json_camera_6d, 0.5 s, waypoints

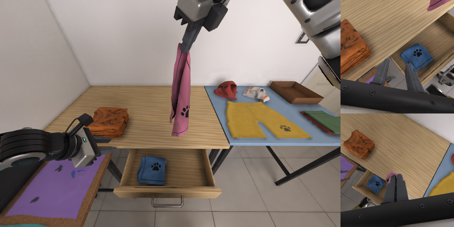R 44 -186 316, -24 31 92, 72 -58 38, 2. L -227 118 424, 34 24 91, 64 65 -41, 36. Base. Head 0 42. Camera 1329, 0 -74 -67
{"right": {"position": [0.044, -0.186, 0.316], "rotation": [-0.654, -0.751, 0.088, 0.719, -0.581, 0.381], "gripper": 0.002}, "left": {"position": [-0.227, 0.118, 0.424], "rotation": [0.693, -0.718, -0.070, 0.638, 0.655, -0.406], "gripper": 0.036}, "base": [0.000, 0.000, 0.000], "head": [-0.001, 0.732]}

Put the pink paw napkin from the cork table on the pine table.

{"right": {"position": [0.045, -0.192, 0.321], "rotation": [-0.531, -0.830, 0.172, 0.836, -0.481, 0.263], "gripper": 0.000}, "left": {"position": [-0.197, 0.093, 0.421], "rotation": [0.556, -0.795, -0.242, 0.697, 0.605, -0.386], "gripper": 0.036}, "base": [0.000, 0.000, 0.000], "head": [-0.003, 0.732]}
